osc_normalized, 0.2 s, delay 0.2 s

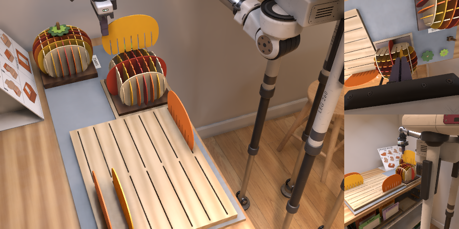R 713 -273 270, 0 -1 -100, 1 -100 1, 2. Base. Camera 926 901 1016, -26 -68 -69, -94 35 1

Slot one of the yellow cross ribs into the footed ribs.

[0.000, 0.001, -0.180, 0.000, 0.000, 0.000, 1.00, 0.000, 0.000, 0.000]
